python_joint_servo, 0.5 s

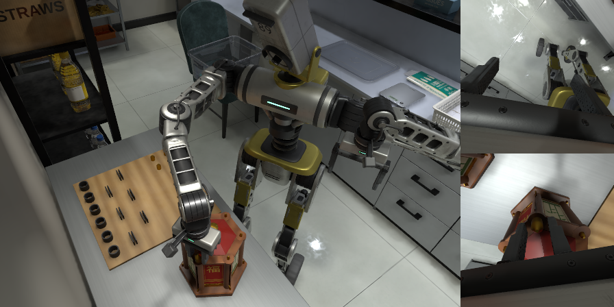R joints 93 2 -99 50 -82 86 45, 557 -14 209, 0 0 -100, 4 -100 0, 33. L joints 110 81 -70 143 126 -110 69, 221 271 354, 0 0 -100, 0 -100 0, 110. Torso joints 469. Base. Camera 925 259 1010, -65 -33 -69, -48 88 3
right.servo_j([1.630, 0.033, -1.723, 0.871, -1.430, 1.493, 0.789])
right.gripper.move(0.033)
left.servo_j([1.926, 1.411, -1.221, 2.488, 2.191, -1.926, 1.203])
left.gripper.move(0.110)
torso.move(0.469)
base.move(0.000, 0.000, 0.000)

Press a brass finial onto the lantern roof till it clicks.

right.servo_j([1.659, 0.034, -1.709, 0.871, -1.417, 1.523, 0.788])
